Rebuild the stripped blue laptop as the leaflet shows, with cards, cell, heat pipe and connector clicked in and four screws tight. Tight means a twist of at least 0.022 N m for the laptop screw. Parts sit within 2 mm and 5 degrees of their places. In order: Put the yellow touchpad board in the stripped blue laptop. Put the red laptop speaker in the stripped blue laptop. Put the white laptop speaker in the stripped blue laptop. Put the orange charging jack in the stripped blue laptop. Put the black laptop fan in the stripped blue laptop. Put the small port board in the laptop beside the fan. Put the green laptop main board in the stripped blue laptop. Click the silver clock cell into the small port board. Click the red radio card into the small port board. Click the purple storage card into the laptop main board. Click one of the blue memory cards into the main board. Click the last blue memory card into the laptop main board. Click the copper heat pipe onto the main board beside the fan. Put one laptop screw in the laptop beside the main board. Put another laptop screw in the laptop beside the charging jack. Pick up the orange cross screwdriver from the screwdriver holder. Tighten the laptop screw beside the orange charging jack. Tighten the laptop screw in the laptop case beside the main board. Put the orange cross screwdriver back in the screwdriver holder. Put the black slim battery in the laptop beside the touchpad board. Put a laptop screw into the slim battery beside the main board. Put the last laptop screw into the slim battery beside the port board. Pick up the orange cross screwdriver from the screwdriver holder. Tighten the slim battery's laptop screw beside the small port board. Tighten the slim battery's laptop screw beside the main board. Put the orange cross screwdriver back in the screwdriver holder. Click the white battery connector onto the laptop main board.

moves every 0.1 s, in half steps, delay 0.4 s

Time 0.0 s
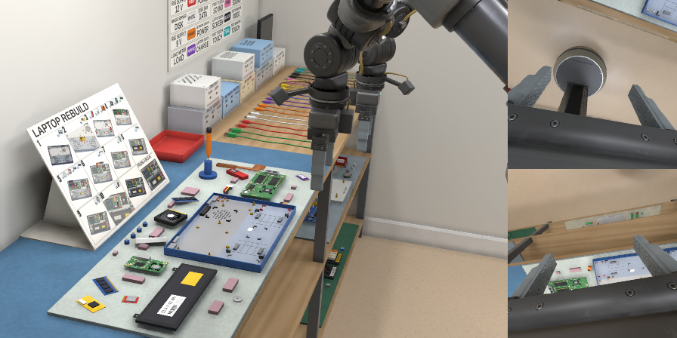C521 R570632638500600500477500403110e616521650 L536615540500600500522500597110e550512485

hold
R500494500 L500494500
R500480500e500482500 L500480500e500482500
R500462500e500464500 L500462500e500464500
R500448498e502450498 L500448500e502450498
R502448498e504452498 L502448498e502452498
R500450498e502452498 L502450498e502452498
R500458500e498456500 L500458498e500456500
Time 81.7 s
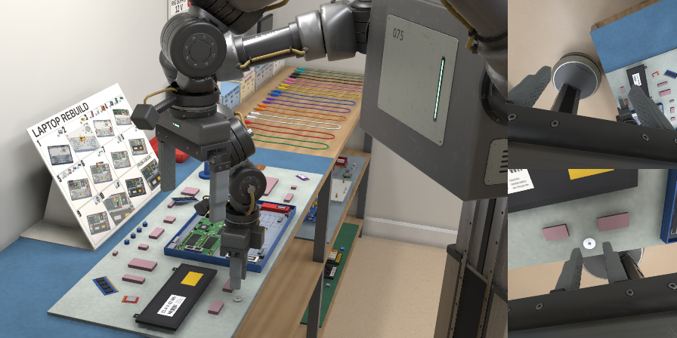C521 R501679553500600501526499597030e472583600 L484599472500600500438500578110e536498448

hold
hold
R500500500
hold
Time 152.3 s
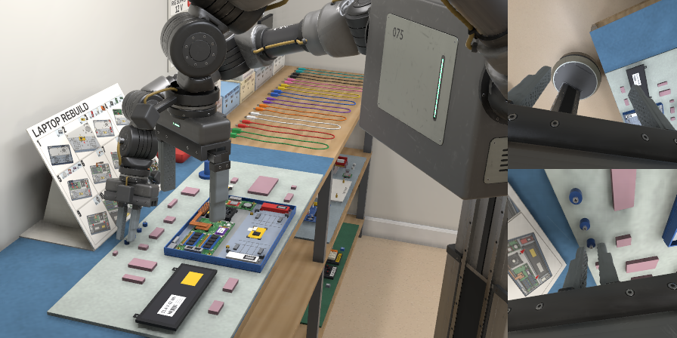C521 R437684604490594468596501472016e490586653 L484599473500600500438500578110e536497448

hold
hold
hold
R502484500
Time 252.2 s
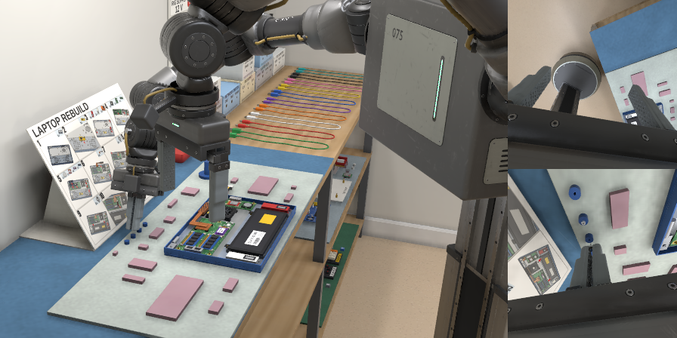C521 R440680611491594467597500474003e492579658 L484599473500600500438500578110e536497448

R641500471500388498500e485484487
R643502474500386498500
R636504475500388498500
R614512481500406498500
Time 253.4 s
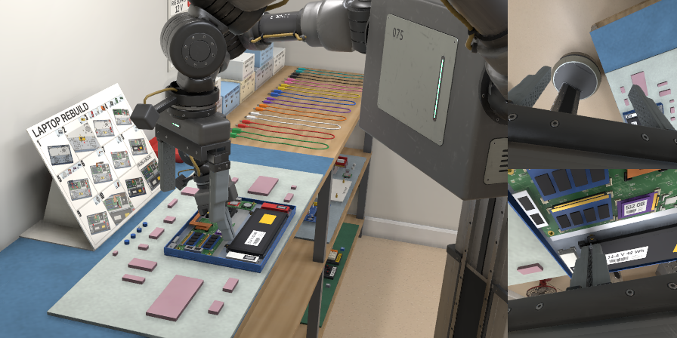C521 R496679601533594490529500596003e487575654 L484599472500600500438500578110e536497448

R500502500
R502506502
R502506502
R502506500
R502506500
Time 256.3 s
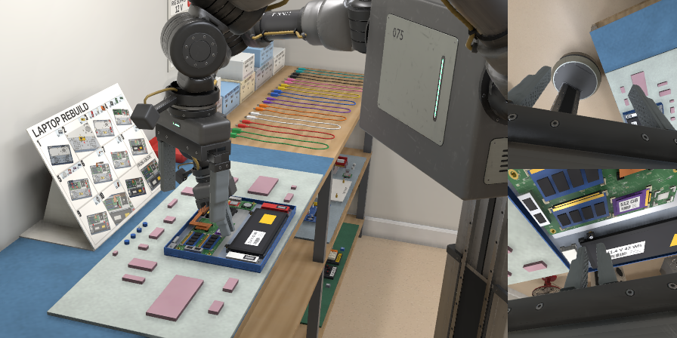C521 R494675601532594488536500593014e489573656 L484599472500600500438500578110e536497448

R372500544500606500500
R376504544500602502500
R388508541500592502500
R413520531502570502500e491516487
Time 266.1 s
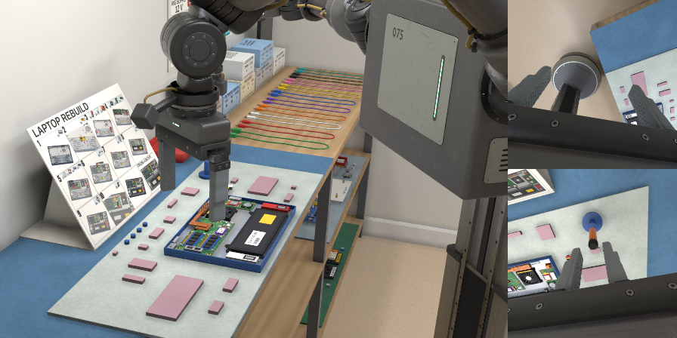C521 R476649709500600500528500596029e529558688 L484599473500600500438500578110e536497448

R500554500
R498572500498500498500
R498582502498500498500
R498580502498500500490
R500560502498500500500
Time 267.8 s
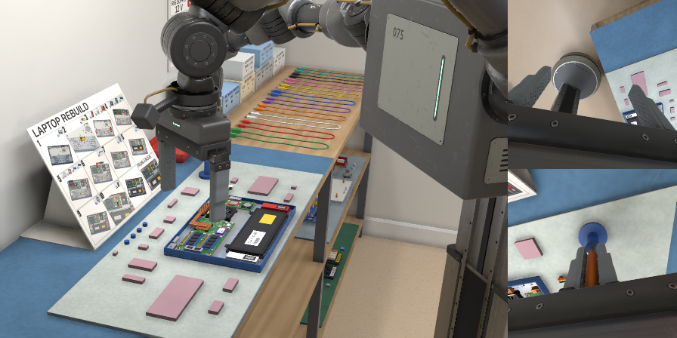C521 R476672710501600498529502596014e520570683 L484599472500600500438500578110e536497448

R500468500
R500440500
R502424498500498500500
R507432489500492500500
R512454477500482500500
R522482452500460500500
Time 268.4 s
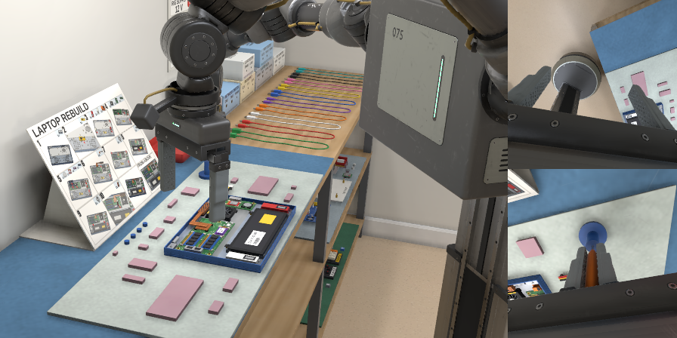C521 R476670710502600498529502596013e521569684 L484599473500600500438500578110e536497448

R536498427498440500500
R548508404498422500500
R555508390498412502500
R558508380498406502500
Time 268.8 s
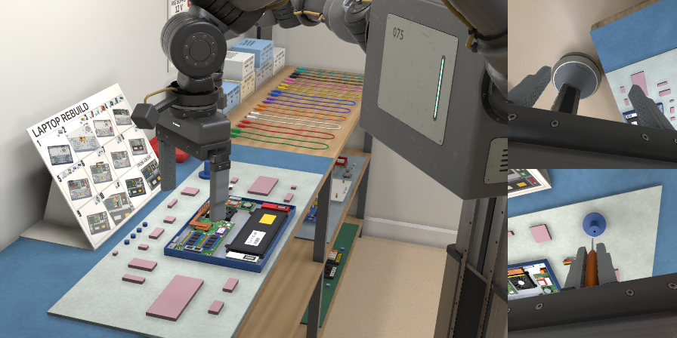C521 R477657708501600498523501597013e527561687 L484599472500600500438500578110e536497448

R560508381498404502500e522486506
R558510382498404500500e514498505
R556510384498406500500
R556512384498406500500
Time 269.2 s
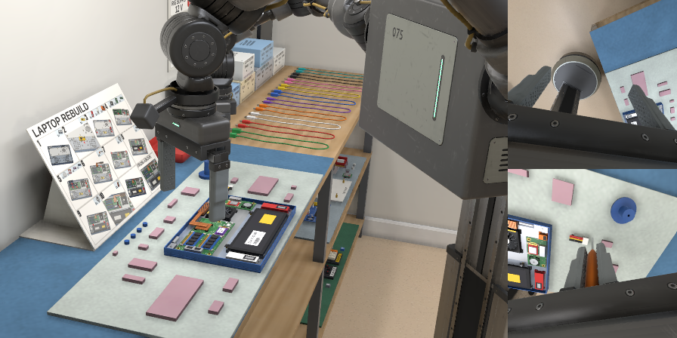C521 R485658690502600499473501596013e535553690 L484599473500600500438500578110e536497448

R553514390500410502500
R544520409500428502500
R534528433500446500500
R519530459498468500500
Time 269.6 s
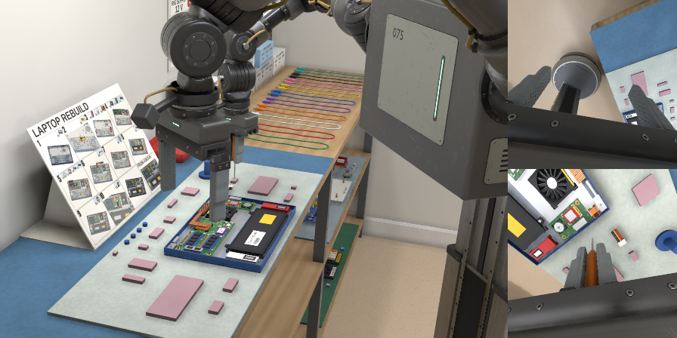C521 R497660667501600500420501560013e537552691 L484599473500600500438500578110e536497448

R507524483498486500500
R502512496500496500500
hold
hold
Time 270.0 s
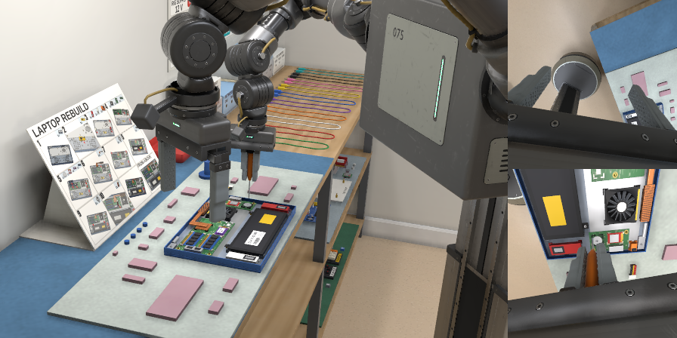C521 R506664648500600500401500511013e532557689 L484599472500600500438500578110e536497448

hold
R500500500
hold
hold
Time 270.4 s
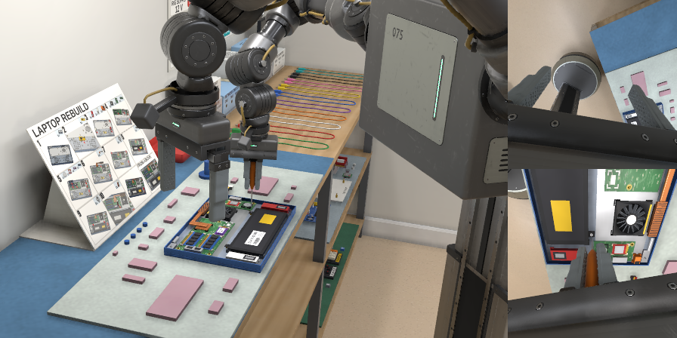C521 R507667646500600500400500504013e530560689 L484599473500600500438500578110e536497448

hold
R502504496500468500500
R504508494500434500500
R504510496498416500500
R502508498498422500500
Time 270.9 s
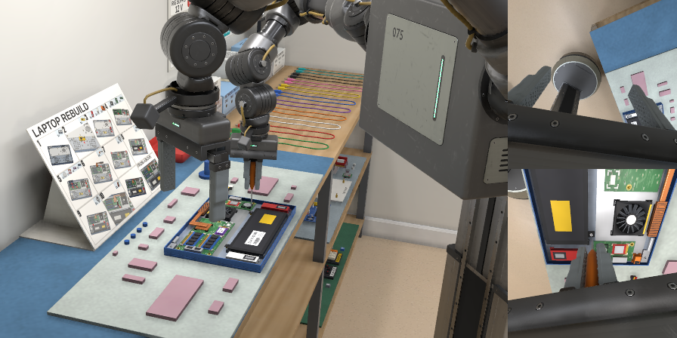C521 R507667646500600500400500505013e530560689 L484599473500600500438500578110e536497448

R502510500500462500500
R500510500500514500500
R500508500500568500500
R500506500500604500500
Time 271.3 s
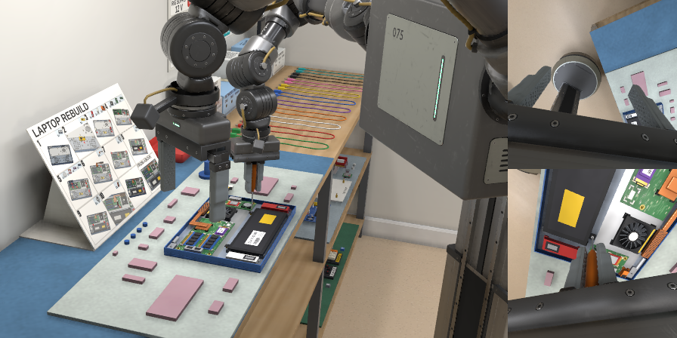C521 R508669645500600499407500463013e529560688 L484599472500600500438500578110e536497448

R500506500500622500500
R500506502500628500500
R500506502500628500500
R500506502500630500500
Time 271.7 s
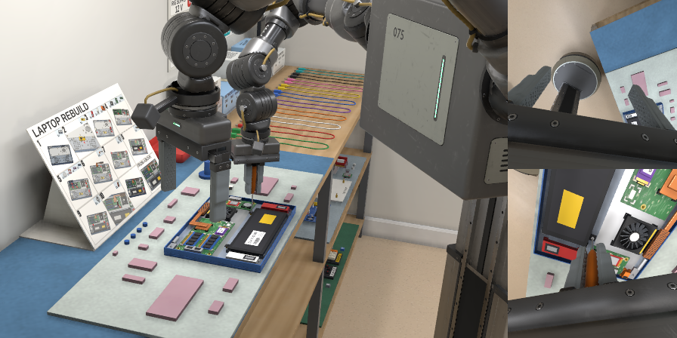C521 R508670645500600500402500480013e529561688 L484599472500600500438500578110e536497448

R502506502500630500500
R502506502500630500500
R502506502498626498500
R502506502498628498500
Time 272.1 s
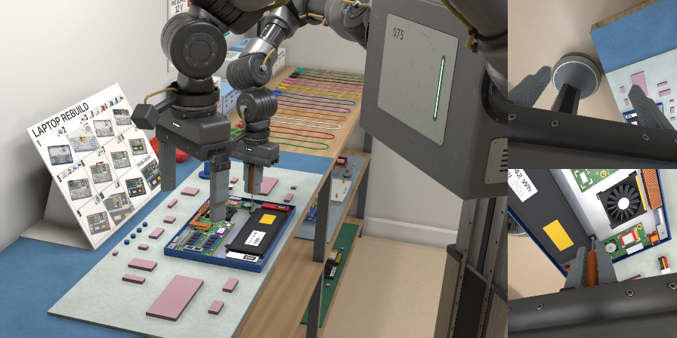C521 R507670645499600500421500561013e529561688 L484599472500600500438500578110e536497448

R504506500498628498500
R504506500500630500500
R504506500500628498500
R504506498498628498500
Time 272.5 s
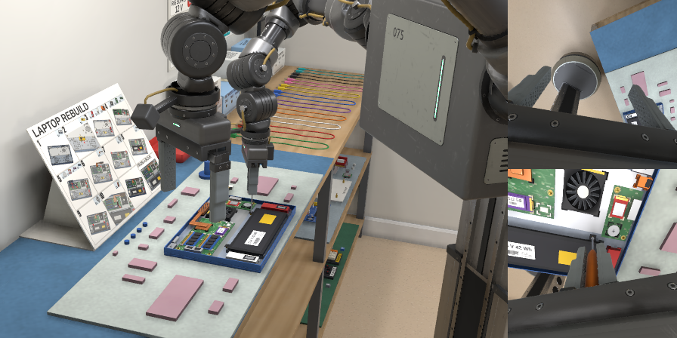C521 R507670646499600500496500600013e529561688 L484599472500600500438500578110e536497448

R504506498498628498500
R504506498498628500500
R504506498498630500500
R502506498498628500500
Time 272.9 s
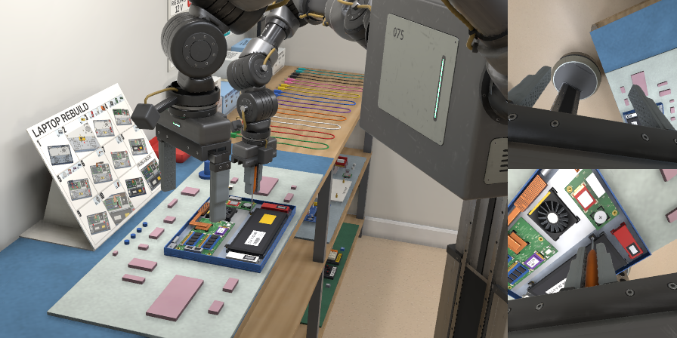C521 R507670646499600501575500567013e529561688 L484599472500600500438500578110e536497448

R502506498498628498500
R502506496498628498500
R502506496498628500500
R502506496498628500500
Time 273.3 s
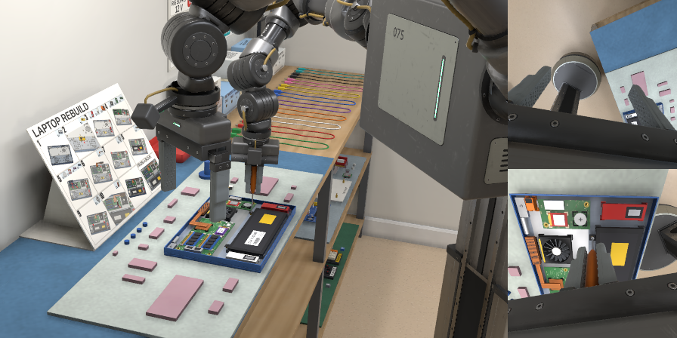C521 R508670646499600501599501485013e529561688 L484599472500600500438500578110e536497448

R500506498498628500500
R500506498498628500500
R500506498498630500500
R500504498498622500500
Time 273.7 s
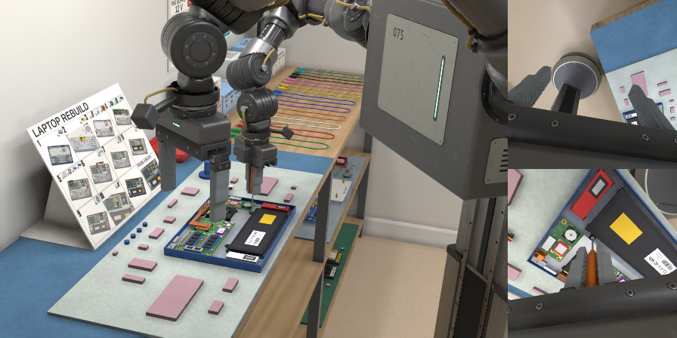C521 R508670646500600501552501415013e529561688 L484599472500600500438500578110e536497448

R500504498498580500500
hold
R500504500500508500500
hold
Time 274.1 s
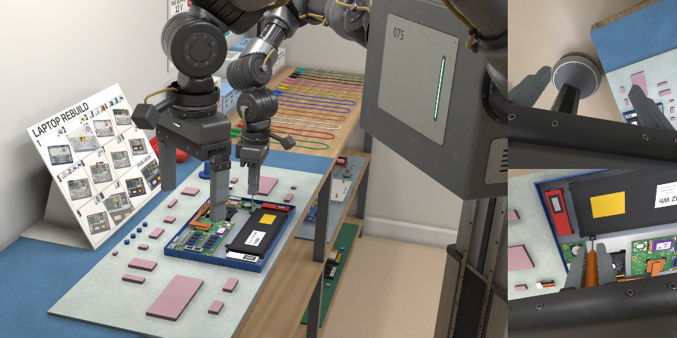C521 R508670645500600500468500405013e529561688 L484599472500600500438500578110e536497448

hold
hold
R500500500500484500500
R500496500500464500500
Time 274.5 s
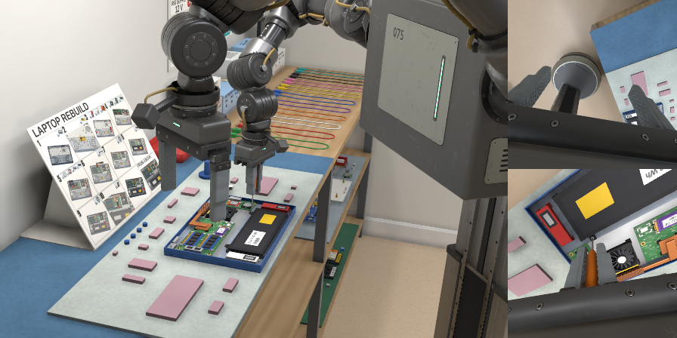C521 R508670645500600500446500416013e529561688 L484599472500600500438500578110e536497448

R500496500500428500500
R502496500500396500500
R502498500500376500500
R500500502500372500500
R498500502500372500500
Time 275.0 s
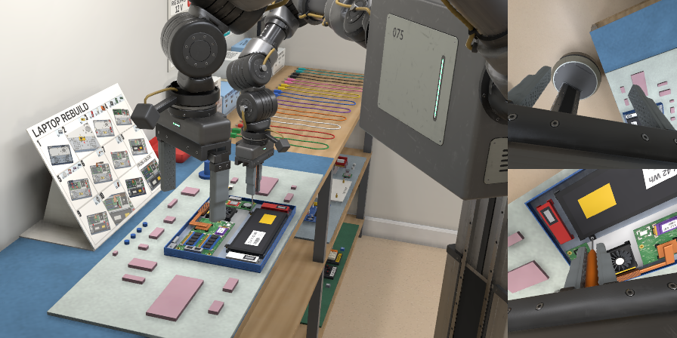C521 R508670645500600500456500410013e529561688 L484599473500600500438500578110e536497448

R500500500500370500500
R500500500500372500500
R500500500500370500500
R498500500500372500500
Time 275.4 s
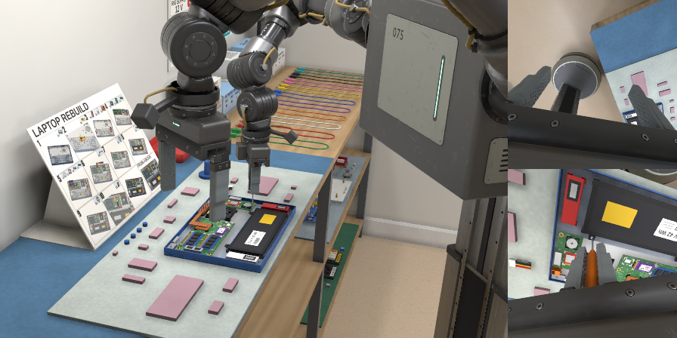C521 R508669645500600500532500405013e529560688 L484599472500600500438500578110e536497448

R498500500500370500500
R498500500500372502500
R500498500500370502500
R500498500500370500500
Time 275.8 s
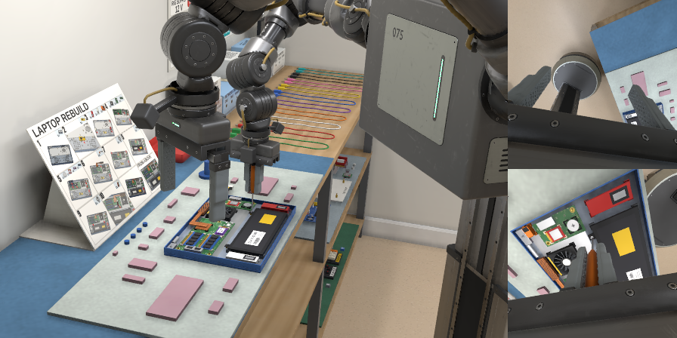C521 R508669646501600500594499465013e529560688 L484599473500600500438500578110e536497448

R500500500500370500500
R500500498500372500500
R500500498500372500500
R500500498500370500500
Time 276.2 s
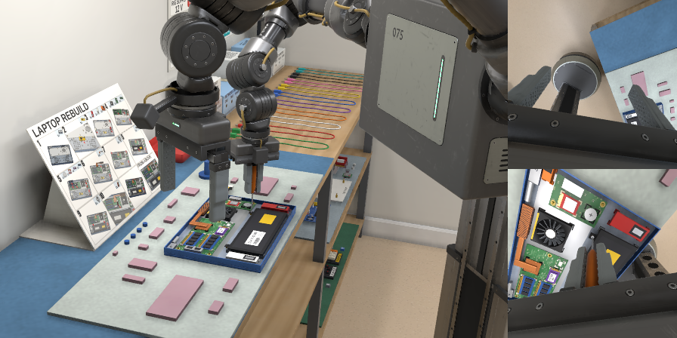C521 R507669646500600500586500551013e529560688 L484599473500600500438500578110e536497448

R500500498500370500500
R500498500500370500500
R500498498500372500500
R500500498500370500500
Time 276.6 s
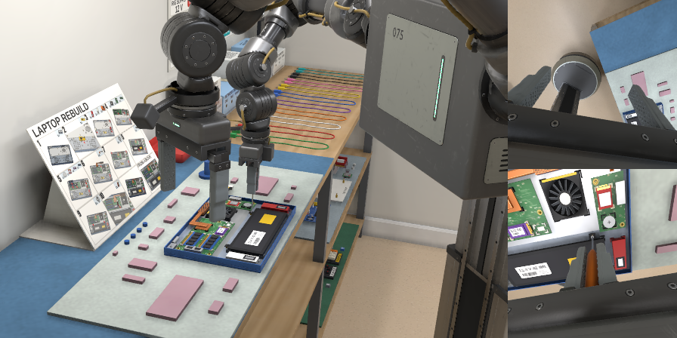C521 R507669645500600500514500599013e529560688 L484599473500600500438500578110e536497448

R502502498500382500500
R502504500500436500500
R500508500500502500500
R500508500500566500500
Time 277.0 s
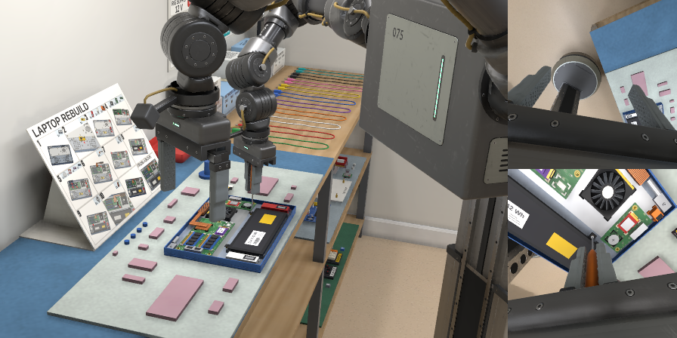C521 R507669645500600500431500573013e529561688 L484599473500600500438500578110e536497448

R500506500500606500500
R500506502498624500500
R500506502498630500500
R500506502500630500500
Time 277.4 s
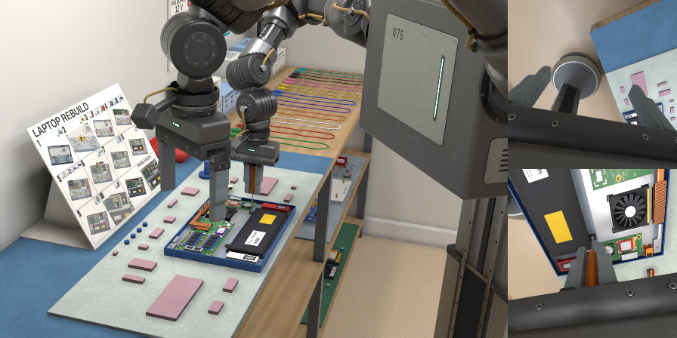C521 R507670645500600500406500534013e529561688 L484599473500600500438500578110e536497448

R502506500500630500500
R502506502500630500500
R502506500500630500500
R502506500500630498500
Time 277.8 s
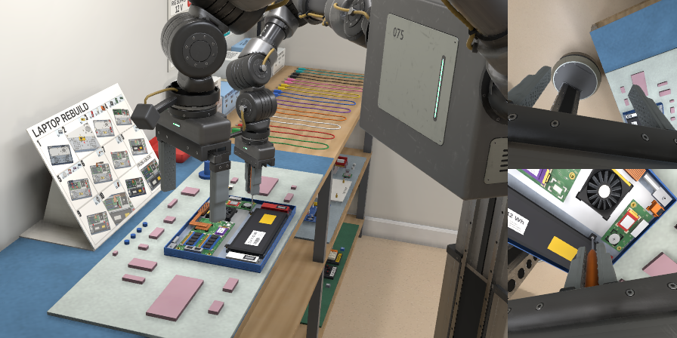C521 R507670645500600500456500590013e529561688 L484599472500600500438500578110e536497448

R502506500498630498500
R502506500498628500500
R504506500500630500500
R502506498500632498500
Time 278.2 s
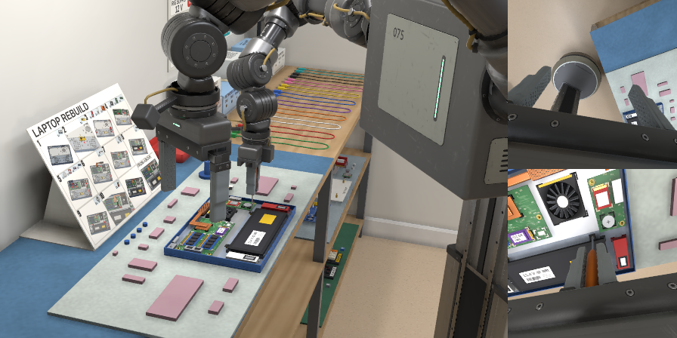C521 R507670646499600500542500591013e529561688 L484599472500600500438500578110e536497448

R502506498498630498500
R502506498498632500500
R502506498498630500500
R502506498498630500500
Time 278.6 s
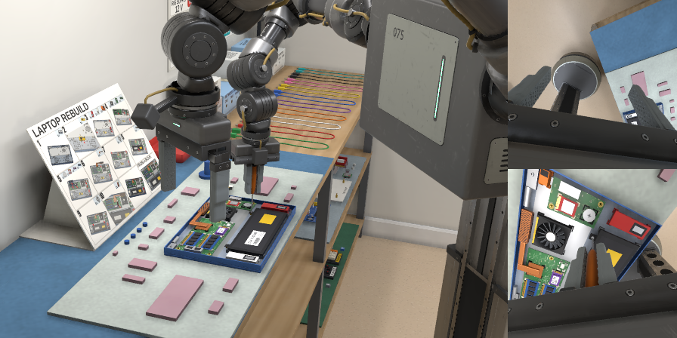C521 R507670646499600501597501524013e529560688 L484599472500600500438500578110e536497448

R502506498498630500500
R502506498498630500500
R500506498498630498500
R500506498498630498500
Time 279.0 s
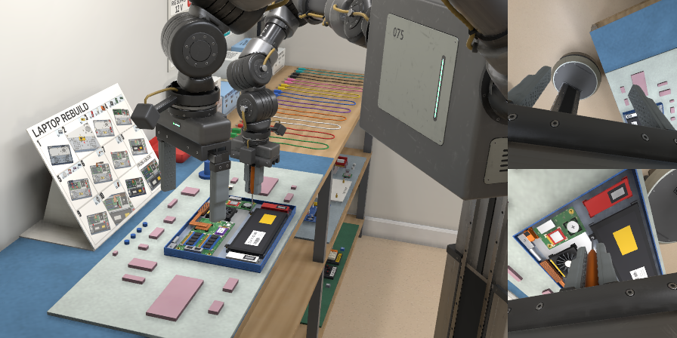C521 R508670646500600501580501440013e529561688 L484599472500600500438500578110e536497448

R500506498500622500500
R500506498500582500500
R500506498500536500500
hold
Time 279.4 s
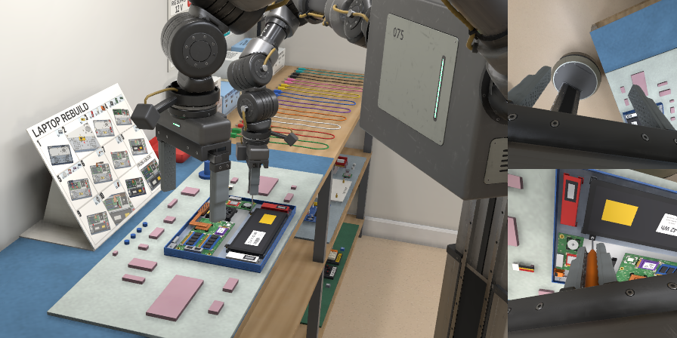C521 R508670646500600500504500400013e529560688 L484599472500600500438500578110e536497448

hold
R500500500498486500500
R500496500498464500500
R500494500498428500500
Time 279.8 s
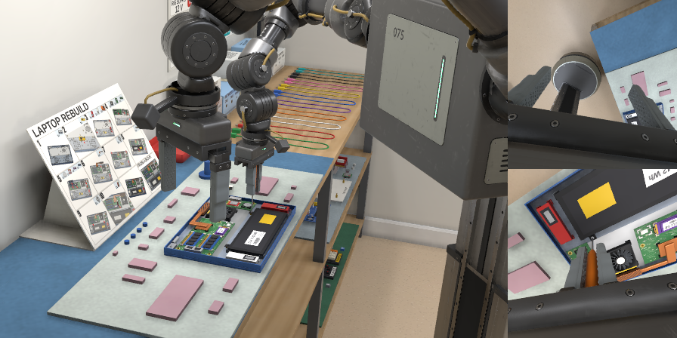C521 R508670645500600500449500414013e529561688 L484599472500600500438500578110e536497448

R502496500500394500500
R502498500500376500500
R500500500500372500500
R500500502500372500500
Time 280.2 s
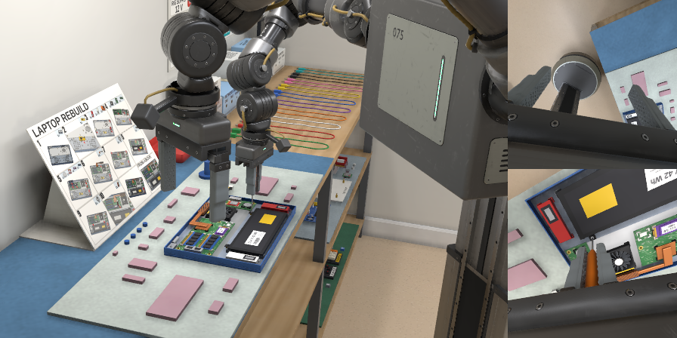C521 R508670645500600500459500409013e529560688 L484599473500600500438500578110e536497448

R500500502500372500500
R500500502500372500500
R500500500500370500500
R500500500500372502500
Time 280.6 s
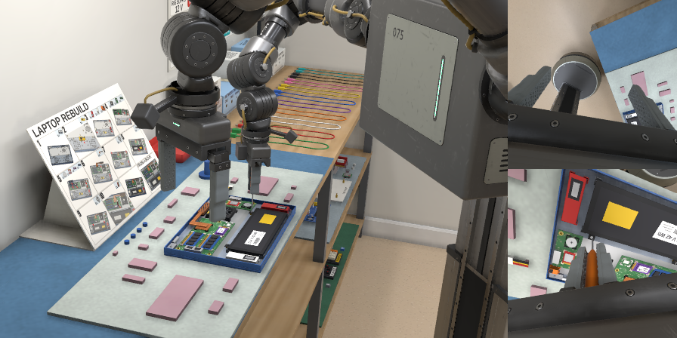C521 R508669645500600499536499407013e529560688 L484599472500600500438500578110e536497448

R498498500500370502500
R498498500500372502500
R498500500500370500500
R500500500500370500500
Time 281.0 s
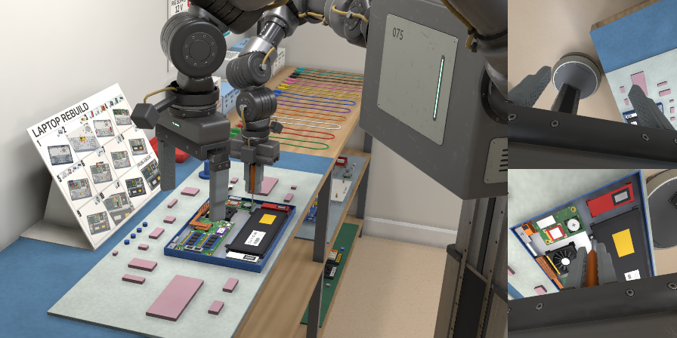C521 R508669646501600500595499469013e529560688 L484599473500600500438500578110e536497448

R500500498500370500500
R500500498500370502500
R500500498500372502500
R500498500500370500500
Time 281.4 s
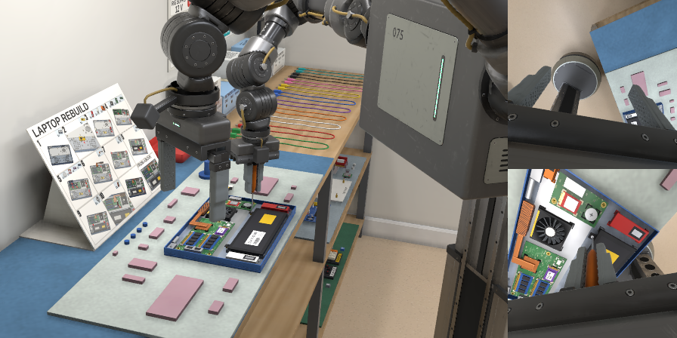C521 R507669646500600500584500555013e529560688 L484599473500600500438500578110e536497448

R500498498500370500500
R500500498500372500500
R500500498500370500500
R500500498500370500500
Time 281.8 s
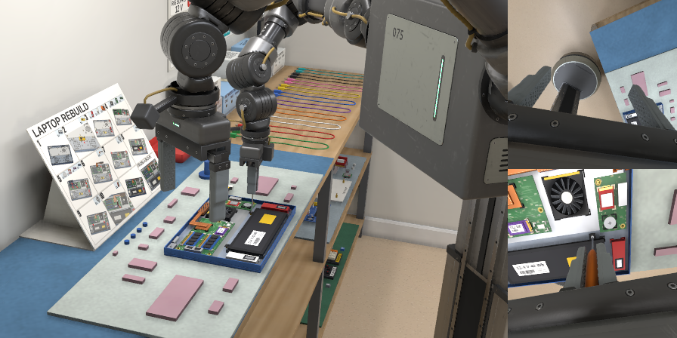C521 R507669646500600500510500600013e529560688 L484599473500600500438500578110e536497448

R502500498500382500500
R502506500500436500500
R500508500500502500500
R500508500500566500500
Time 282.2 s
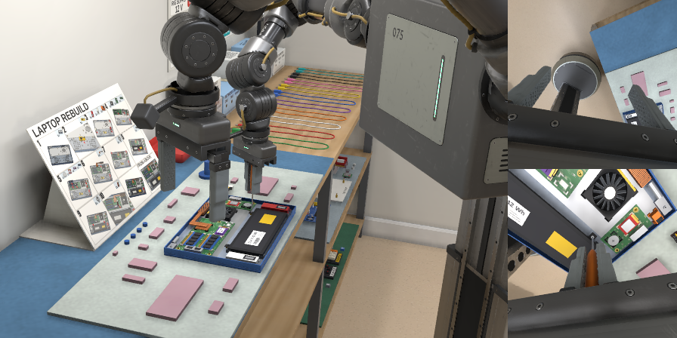C521 R507669645500600500428500570013e529560688 L484599473500600500438500578110e536497448

R500504500500606500500
R500504502500626500500
R500504502498630500500
R500504502500630500500
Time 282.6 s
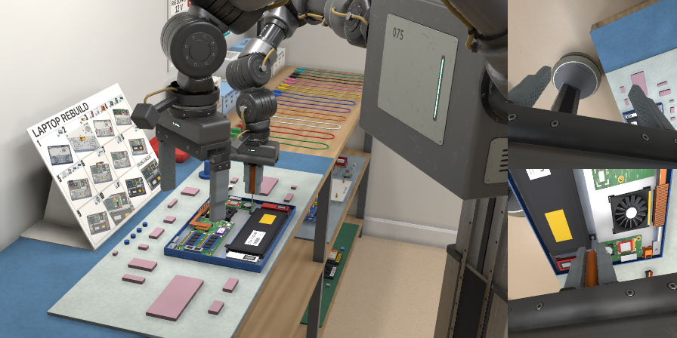C521 R507670645500600500405500530014e529561688 L484599473500600500438500578110e536497448

R500504502500630500500
R502504502500632498500
R502504502500630500500
R502504500500630498500
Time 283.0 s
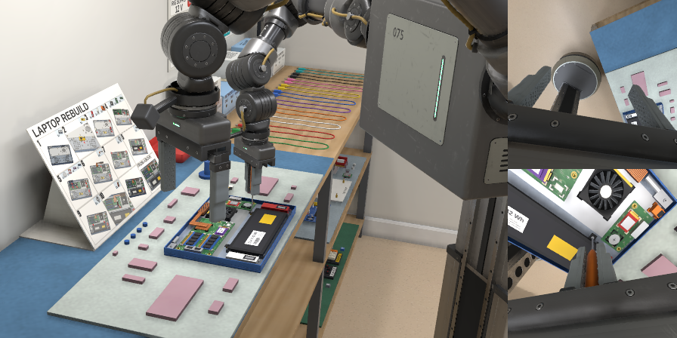C521 R507670645500600500454500589013e529560688 L484599472500600500438500578110e536497448

R502504500500632498500
R502504500500632498500
R502504500500632500500
R502504500500632500500
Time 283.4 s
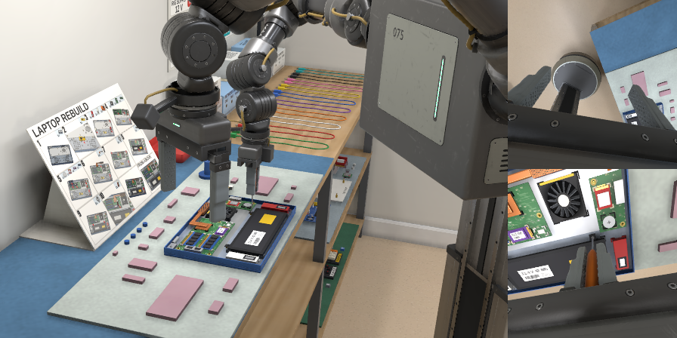C521 R507670646500600500540501592013e529560688 L484599472500600500438500578110e536497448

R502504498500630498500
R502504498498632498500
R502504498498632500500
R502504498498630500500
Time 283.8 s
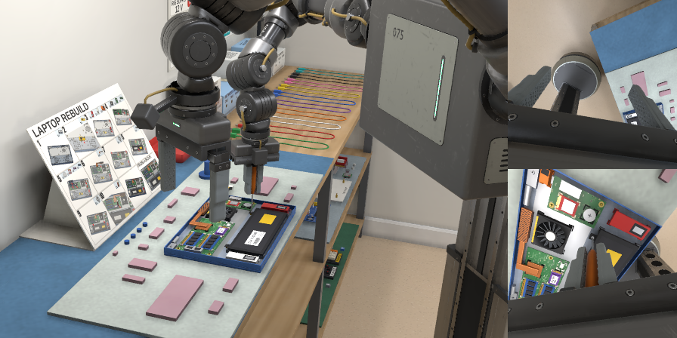C521 R507670646500600500597500526013e529560688 L484599472500600500438500578110e536497448

R502504498500632498500
R502504498498632498500
R502504498498632500500
R500504498498630500500
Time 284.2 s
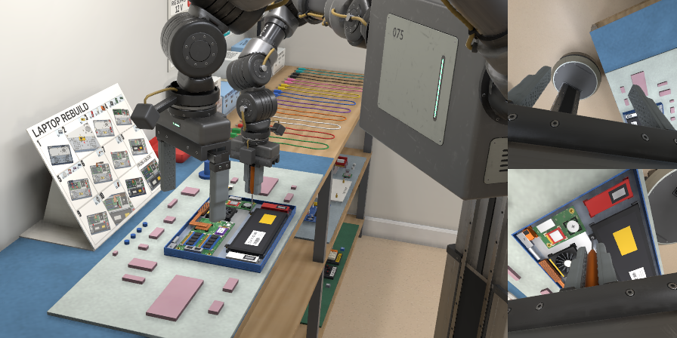C521 R508670646500600500581500442013e529560688 L484599473500600500438500578110e536497448

R500504498500624500500
R500504498500582498500
R500504498500536500500
R500504498498508500500
